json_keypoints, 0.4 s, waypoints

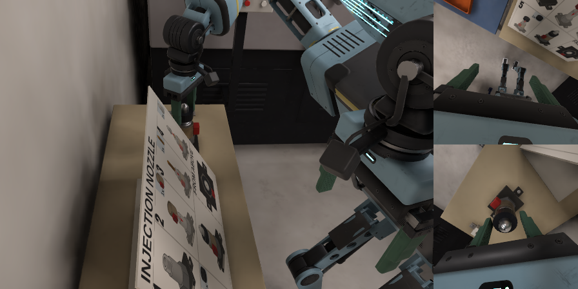R 453 -358 112, -1 0 -100, 72 69 0, 59. L 397 171 311, 0 0 -100, 0 -100 0, 110. Base. Camera 663 355 636, -30 -70 -64, -94 34 7
{"right": {"points": [454.3, -358.2, 231.8, 424.6, -385.0, 112.0, 481.6, -330.5, 111.7]}, "left": {"points": [397.3, 171.3, 430.8, 397.3, 106.1, 310.9, 397.2, 236.1, 310.7]}, "base": [0.0, 0.0, 0.000]}

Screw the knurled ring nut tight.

{"right": {"points": [453.5, -357.8, 231.0, 457.9, -396.9, 111.0, 448.3, -318.6, 111.0]}, "left": {"points": [397.3, 171.0, 430.7, 397.3, 105.9, 310.8, 397.2, 235.9, 310.7]}, "base": [0.0, -0.1, 0.000]}
